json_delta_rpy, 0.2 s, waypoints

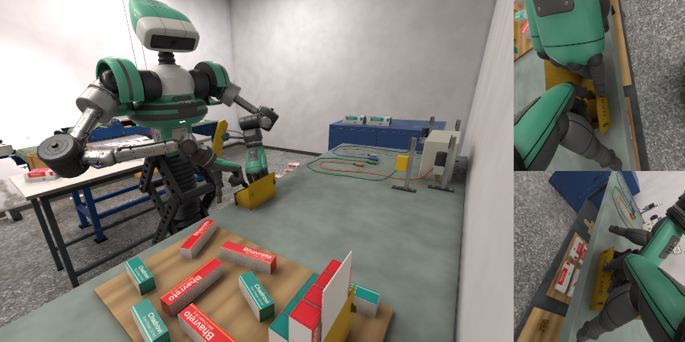R 408 -68 34, 32 1 -95, 14 99 6, 72, tips 15 -12 123, 15 106 124, 6 44 74, -10 40 66, -22 39 60. L 427 39 33, -1 39 -92, -48 80 34, 73, tips 15 12 123, 15 -109 122, 6 -43 74, -10 -40 66, -21 -39 59. Base. Camera 965 -585 376, -62 71 -33, 76 64 -5

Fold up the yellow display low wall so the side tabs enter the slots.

{"right": {"position": {"x": 5.2, "y": -0.1, "z": 2.7}, "rotation": {"roll": 0.1, "pitch": 0.0, "yaw": -0.2}, "thumb": {"thumb_x": 0.0, "thumb_y": 0.1, "thumb_z": 0.0}, "index": {"index_x": -0.9, "index_y": 2.8, "index_z": -1.2}, "middle": {"middle_x": 0.0, "middle_y": 0.0, "middle_z": -0.1}, "ring": {"ring_x": 0.0, "ring_y": 0.0, "ring_z": -0.1}, "little": {"little_x": 0.1, "little_y": 0.0, "little_z": -0.1}}, "left": {"position": {"x": -1.4, "y": 1.3, "z": -6.1}, "rotation": {"roll": 1.2, "pitch": 1.0, "yaw": -0.1}, "thumb": {"thumb_x": 0.3, "thumb_y": -0.7, "thumb_z": -0.4}, "index": {"index_x": 3.0, "index_y": 1.8, "index_z": 0.9}, "middle": {"middle_x": 0.0, "middle_y": 0.0, "middle_z": -0.1}, "ring": {"ring_x": -0.7, "ring_y": 0.0, "ring_z": -0.2}, "little": {"little_x": 0.3, "little_y": -0.1, "little_z": -0.1}}, "base": {"forward": 0.1, "left": 0.0, "turn_left": 0.0}}
